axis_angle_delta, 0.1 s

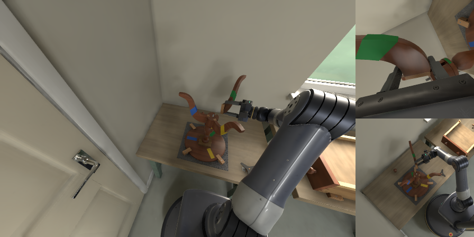R 589 32 316, 29 93 -21, -19 -16 -97, 61. Base. Camera 18 174 785, 65 18 -74, 26 -97 0

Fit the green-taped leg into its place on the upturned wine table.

position: -1.1 2.0 2.5; rotation: 0.45 -0.81 0.38 8.9; gripper: 5.2
base: 0.0 0.0 0.0
